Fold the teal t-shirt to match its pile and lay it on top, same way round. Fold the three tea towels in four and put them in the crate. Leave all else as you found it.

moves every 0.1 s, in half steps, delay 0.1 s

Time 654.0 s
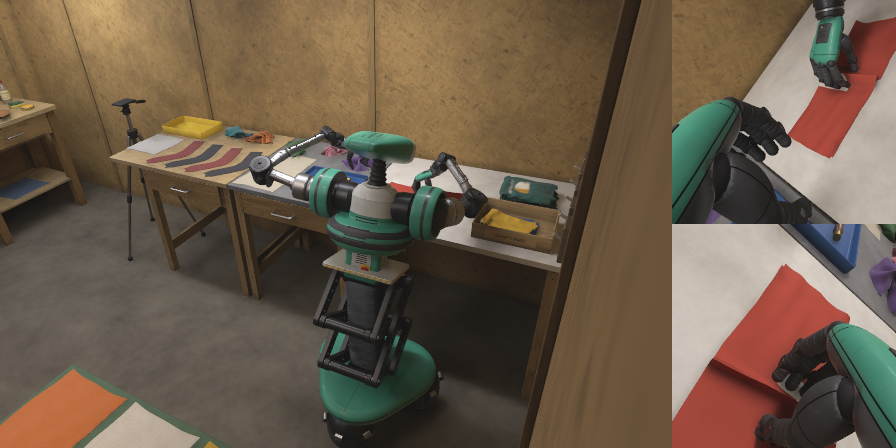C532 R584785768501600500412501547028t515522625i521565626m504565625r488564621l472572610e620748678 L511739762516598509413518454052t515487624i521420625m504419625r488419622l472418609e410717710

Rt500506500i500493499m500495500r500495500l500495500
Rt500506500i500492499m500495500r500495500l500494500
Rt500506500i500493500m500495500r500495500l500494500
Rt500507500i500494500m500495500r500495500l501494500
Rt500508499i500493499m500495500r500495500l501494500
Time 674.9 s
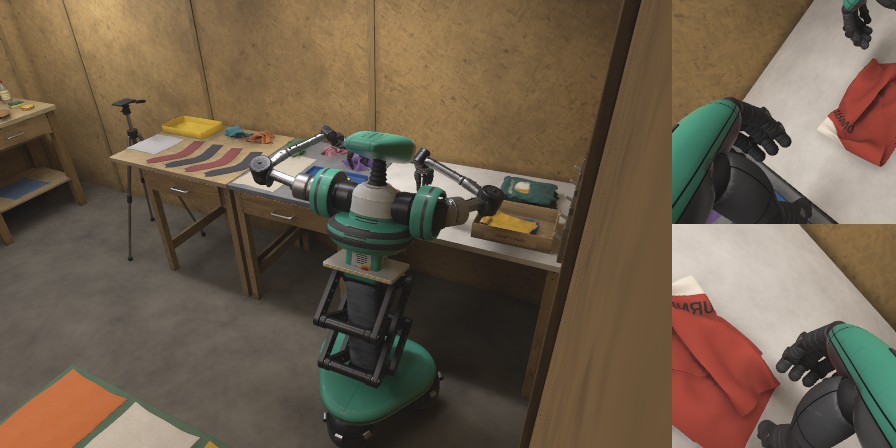C532 R575764746500600500530500595052t515514624i521580625m504580625r488581622l473582609e630740670 L511739762516598509413518454052t515487624i521420625m504419625r488419622l472418609e410717710

R456522541499502499500e463500545
R461526540e466500540
R462530538500502500500
R462536535
R465540533500502500500
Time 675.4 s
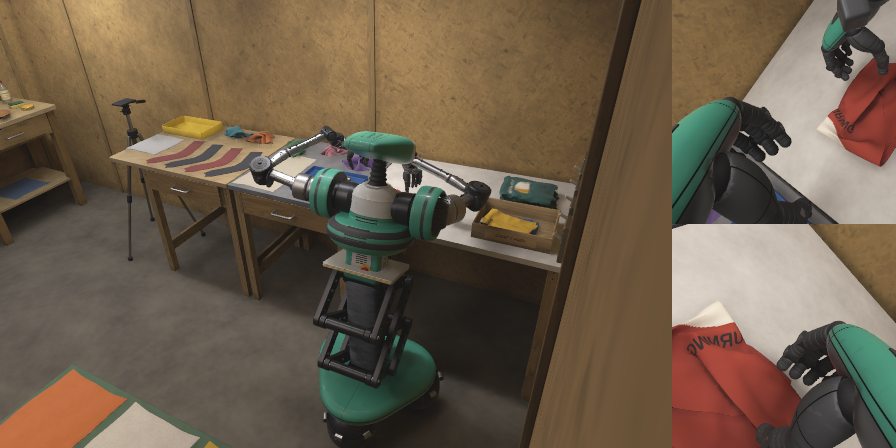C532 R565770756500600498532501595053t515513624i521581625m504581625r488581622l472583609e620741680 L511739762516598508413518454052t515487624i521420625m504419625r488419622l472418609e410717710

R472538526500502500500
R480530517
R490516510
hold
hold
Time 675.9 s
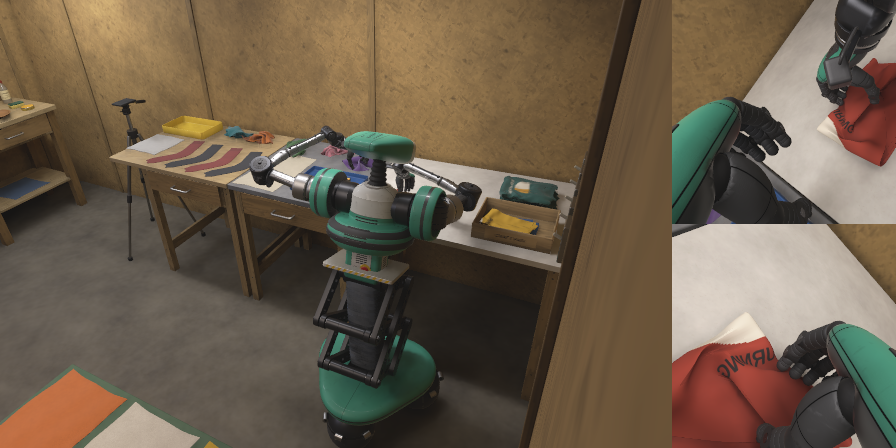C532 R559778761500600498533502594053t515513624i521581625m504581625r488581622l472583609e616744683 L511739763516598508413518454052t515487624i521420625m504419625r488419622l472418609e410717710

hold
R501506499
R504512499
R506516497501502501500
R504516499
R504518499
